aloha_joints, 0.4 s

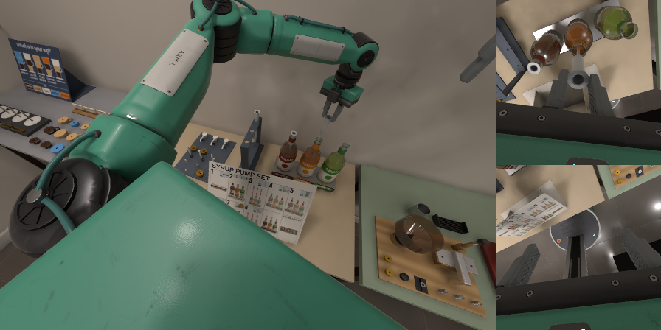R joints 136 33 -102 100 -50 98 -115, 486 -126 709, 0 0 -100, 0 -100 0, 110. L joints 103 19 -111 72 107 -78 34, 705 98 412, 0 -1 -100, -26 -97 1, 27. Torso joints 770. Base. Head 35 54. Camera 117 42 831, 47 33 -82, 57 -82 0
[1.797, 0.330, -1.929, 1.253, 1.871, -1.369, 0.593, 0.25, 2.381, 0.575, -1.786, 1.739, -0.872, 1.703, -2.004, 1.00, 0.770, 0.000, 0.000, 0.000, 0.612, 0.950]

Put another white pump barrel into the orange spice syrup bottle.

[1.719, 0.324, -1.946, 1.243, 1.820, -1.302, 0.599, 0.00, 2.381, 0.575, -1.786, 1.738, -0.871, 1.704, -2.004, 1.00, 0.770, 0.000, 0.000, 0.000, 0.612, 0.949]
